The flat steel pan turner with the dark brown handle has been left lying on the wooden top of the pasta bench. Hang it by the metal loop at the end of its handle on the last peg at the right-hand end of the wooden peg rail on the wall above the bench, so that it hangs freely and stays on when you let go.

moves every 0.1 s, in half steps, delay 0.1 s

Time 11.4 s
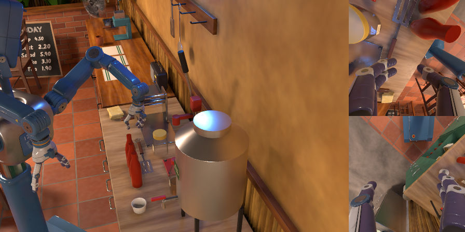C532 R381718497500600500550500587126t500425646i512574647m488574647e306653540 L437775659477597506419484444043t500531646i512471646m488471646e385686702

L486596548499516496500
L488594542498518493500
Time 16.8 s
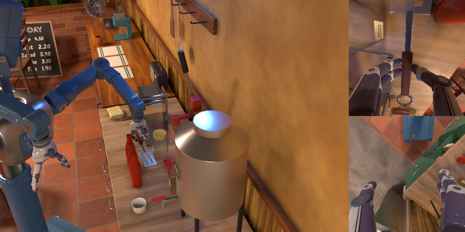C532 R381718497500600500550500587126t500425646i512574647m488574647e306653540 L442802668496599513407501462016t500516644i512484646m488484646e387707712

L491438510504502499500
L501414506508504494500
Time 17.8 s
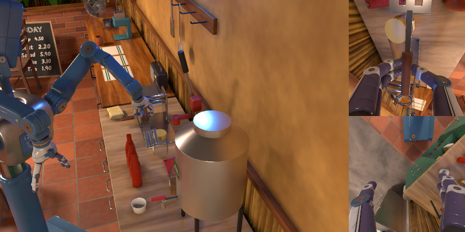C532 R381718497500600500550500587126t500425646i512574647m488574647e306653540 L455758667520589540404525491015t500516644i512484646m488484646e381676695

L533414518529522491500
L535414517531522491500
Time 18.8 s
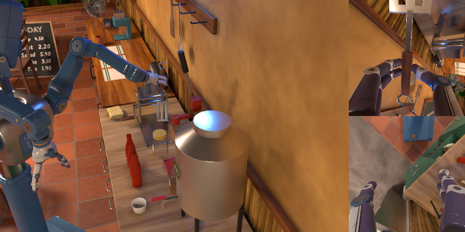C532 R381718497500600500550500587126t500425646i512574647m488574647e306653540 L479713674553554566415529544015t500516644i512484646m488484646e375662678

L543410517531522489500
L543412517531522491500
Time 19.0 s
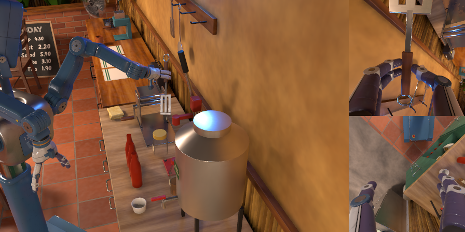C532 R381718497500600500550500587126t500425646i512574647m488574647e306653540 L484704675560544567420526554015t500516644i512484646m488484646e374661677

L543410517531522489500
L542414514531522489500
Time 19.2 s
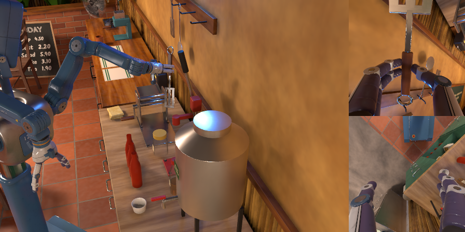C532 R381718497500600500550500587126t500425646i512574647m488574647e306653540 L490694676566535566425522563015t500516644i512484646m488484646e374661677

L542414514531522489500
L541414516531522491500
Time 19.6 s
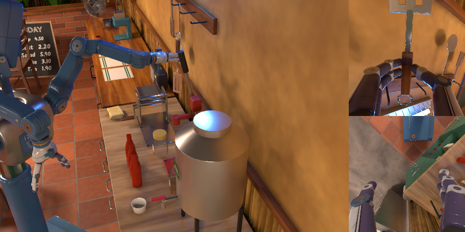C532 R381718497500600500550500587126t500425646i512574647m488574647e306653540 L500676678578517561437511577015t500516644i512484646m488484646e375662678

L527434515527520490500
L519450513520514493500
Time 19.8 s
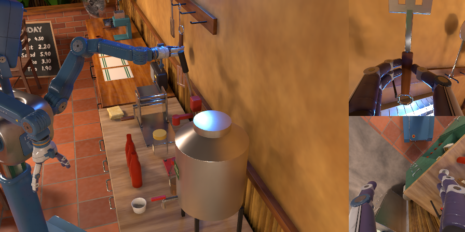C532 R381718497500600500550500587126t500425646i512574647m488574647e306653540 L504668679583508556444505583015t500516644i512484646m488484646e375662679

L510468511512510495500
hold
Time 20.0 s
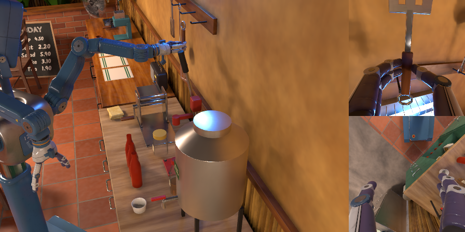C532 R381718497500600500550500587126t500425646i512574647m488574647e306653540 L507664680585503552448501585015t500516644i512484646m488484646e376663680

hold
hold
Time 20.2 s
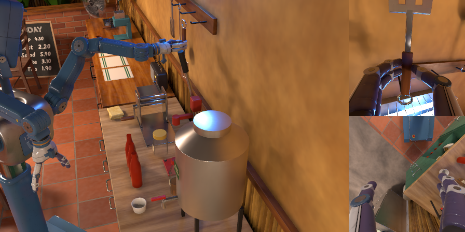C532 R381718497500600500550500587126t500425646i512574647m488574647e306653540 L507663680586502551449500586015t500516644i512484646m488484646e375663681

hold
hold
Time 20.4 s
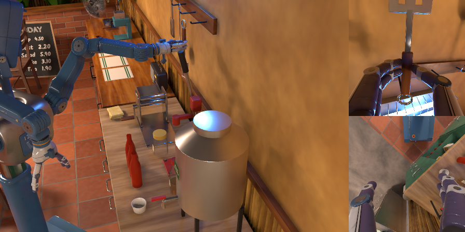C532 R381718497500600500550500587126t500425646i512574647m488574647e306653540 L507663680586501551449500586015t500516644i512484646m488484646e375663681

hold
L492500506
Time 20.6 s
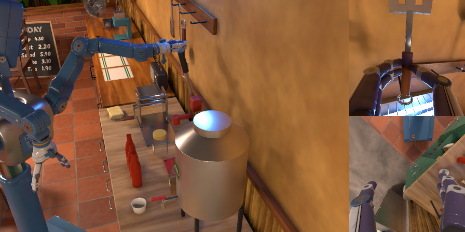C532 R381718497500600500550500587126t500425646i512574647m488574647e306653540 L507663680586501551449501586015t500516644i512484646m488484646e375663681

hold
hold
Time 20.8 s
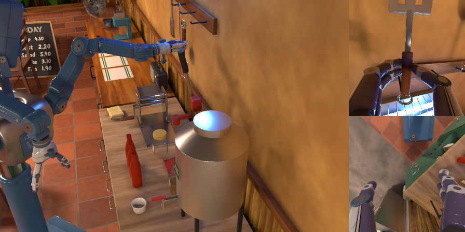C532 R381718497500600500550500587126t500425646i512574647m488574647e306653540 L507663680586501551449501586015t500516644i512484646m488484646e375663681

L504496509500504500500
L518494513500510500500
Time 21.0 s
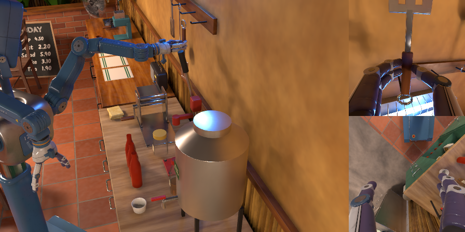C532 R381718497500600500550500587126t500425646i512574647m488574647e306653540 L507663680586501551449501586015t500516644i512484646m488484646e375663681

L525496514500512500500
L527500517501514502500
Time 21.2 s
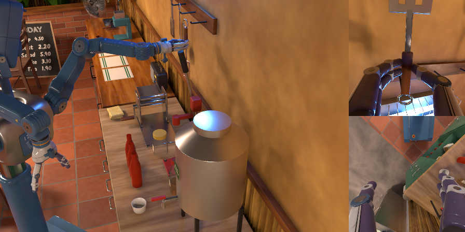C532 R381718497500600500550500587126t500425646i512574647m488574647e306653540 L510662680588501547453501588015t500516644i512484646m488484646e376664681

L527500517501514502500
L527500517500514500500
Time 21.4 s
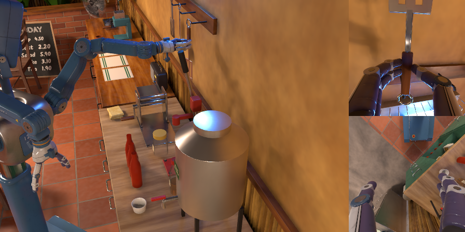C532 R381718497500600500550500587126t500425646i512574647m488574647e306653540 L514662681591502542458500591015t500516644i512484646m488484646e378665682

L525502516500514500500
L525506516500514500500
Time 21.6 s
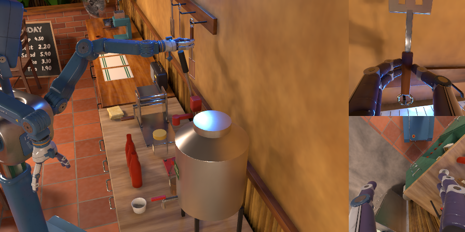C532 R381718497500600500550500587126t500425646i512574647m488574647e306653540 L518662683592502538462500593015t500516644i512484646m488484646e380667683

L520508517500514502500
L517514516500514502500
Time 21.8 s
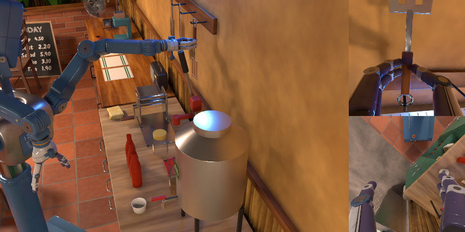C532 R381718497500600500550500587126t500425646i512574647m488574647e306653540 L521663684594503533467500594015t500516644i512484646m488484646e382669683

L507516512500512500500
L500518508500508500500
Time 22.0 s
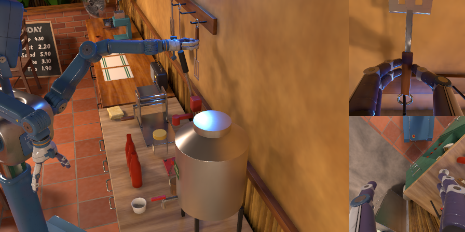C532 R381718497500600500550500587126t500425646i512574647m488574647e306653540 L524664684596503528472500596015t500516644i512484646m488484646e383670684

L492512506
hold
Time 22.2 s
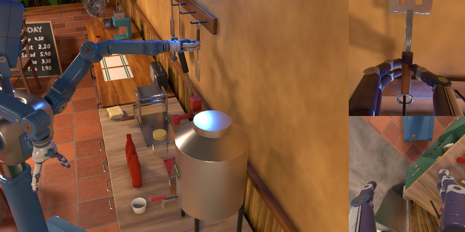C532 R381718497500600500550500587126t500425646i512574647m488574647e306653540 L525666685597503526474500597015t500516644i512484646m488484646e384672685

hold
hold
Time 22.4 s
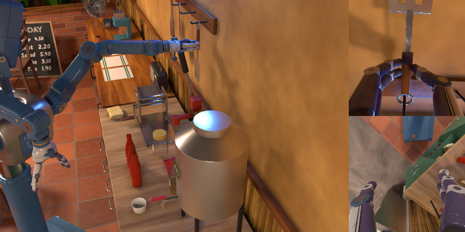C532 R381718497500600500550500587126t500425646i512574647m488574647e306653540 L524666685597503526474500597015t500516644i512484646m488484646e384672685

L492504506t500475489
hold
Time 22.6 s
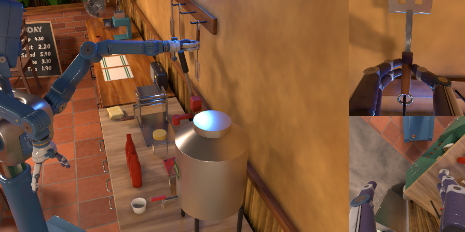C532 R381718497500600500550500587126t500425646i512574647m488574647e306653540 L524666685597503526474500597015t500516644i512484646m488484646e384672685

Lt500487495i500511496m500511496
Lt500500499i500501500m500501500
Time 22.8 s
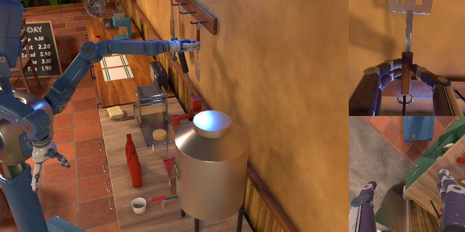C532 R381718497500600500550500587126t500425646i512574647m488574647e306653540 L525666685597503526474500597016t500517645i512484646m488484646e384672685

Lt500502499i500498500m500498500
L490504506t500504499i500496500m500496500
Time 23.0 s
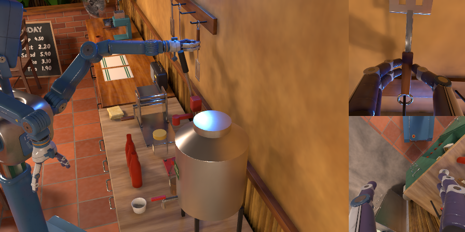C532 R381718497500600500550500587126t500425646i512574647m488574647e306653540 L525666685597503526474500597018t500518645i512483646m488483646e384672685

Lt500507500i500492500m500492500
Lt500508501i500492500m500492500
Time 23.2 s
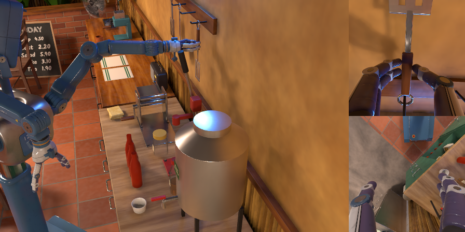C532 R381718497500600500550500587126t500425646i512574647m488574647e306653540 L525666685597503526474500597022t500520644i512481646m488481646e384672685

Lt500506501
Li500497500
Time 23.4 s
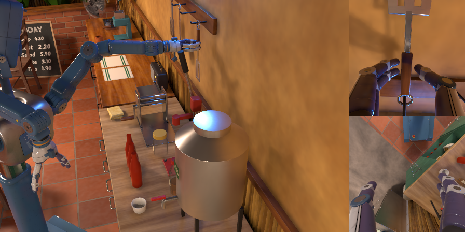C532 R381718497500600500550500587126t500425646i512574647m488574647e306653540 L525666685597503526474500597033t500526645i512475646m488476646e384672685

L483502504500496500500t500511500i500489500m500489500
L469500499500492502500t500522500i500478500m500478500
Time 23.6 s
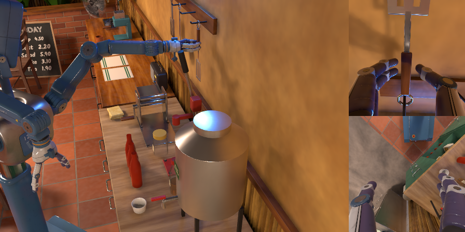C532 R381718497500600500550500587126t500425646i512574647m488574647e306653540 L524666685597503526474500597036t500527645i512474646m488474646e384672685

L450498486500486502500
L433496469501478502500i500486500m500486500
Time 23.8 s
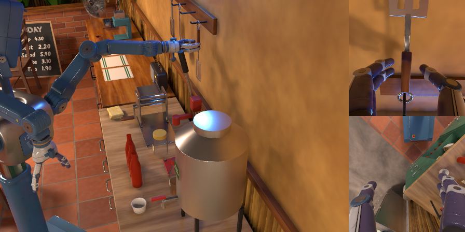C532 R381718497500600500550500587126t500425646i512574647m488574647e306653540 L522666684596504529471500596062t500540646i512461647m488461647e382671686

L422498456502472500500
L418500447502470499500
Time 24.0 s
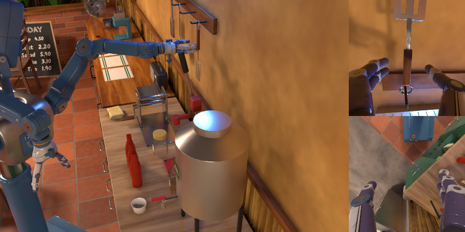C532 R381718497500600500550500587126t500425646i512574647m488574647e306653540 L515665680593504537463499593077t500548645i512453646m488453647e379668685

L428502449500474498500
L444502461500480500500
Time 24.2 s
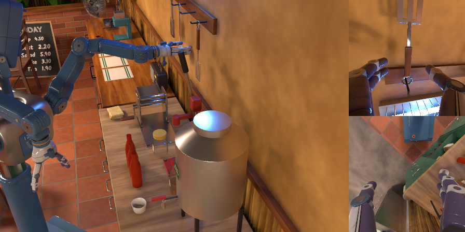C532 R381718497500600500550500587126t500425646i512574647m488574647e306653540 L507665674589502545455499589079t500549645i512452647m488452647e376664682

L466502479500486500500
L483502496
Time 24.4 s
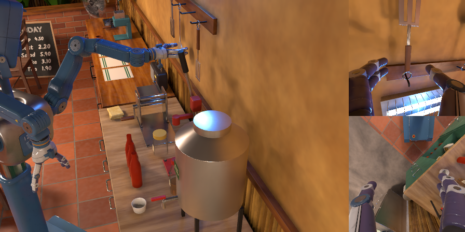C532 R381718497500600500550500587126t500425646i512574647m488574647e306653540 L502666670586502551449499586079t500549645i512452647m488452647e373661677

hold
hold
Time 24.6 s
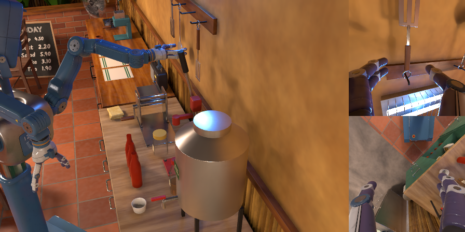C532 R381718497500600500550500587126t500425646i512574647m488574647e306653540 L502666669585502552448499585079t500549645i512452647m488452647e373660675

hold
hold
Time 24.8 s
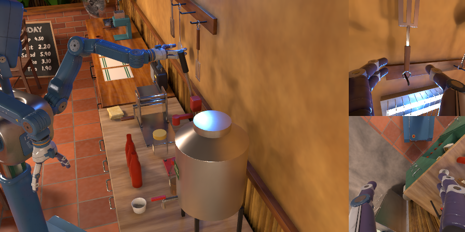C532 R381718497500600500550500587126t500425646i512574647m488574647e306653540 L502666669585502552448499585079t500549645i512452647m488452647e373660675

L495498505
hold
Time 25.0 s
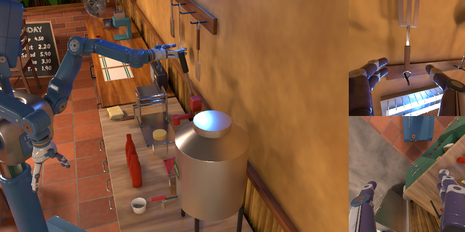C532 R381718497500600500550500587126t500425646i512574647m488574647e306653540 L502666669585502552448499585079t500549645i512452647m488452647e373660675

hold
hold
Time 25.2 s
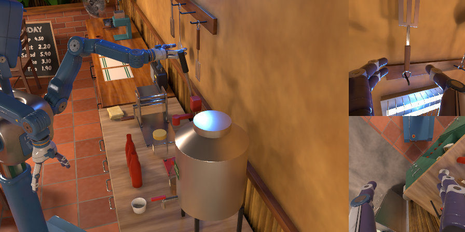C532 R381718497500600500550500587126t500425646i512574647m488574647e306653540 L502666669585502552448499585079t500549645i512452647m488452647e373660675

hold
hold
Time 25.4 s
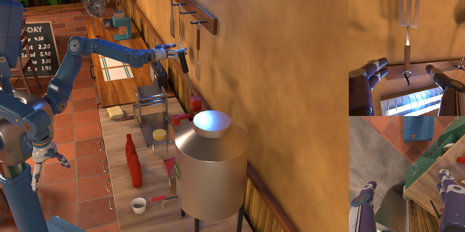C532 R381718497500600500550500587126t500425646i512574647m488574647e306653540 L502666669585502552448499585079t500549645i512452647m488452647e373660675

hold
hold
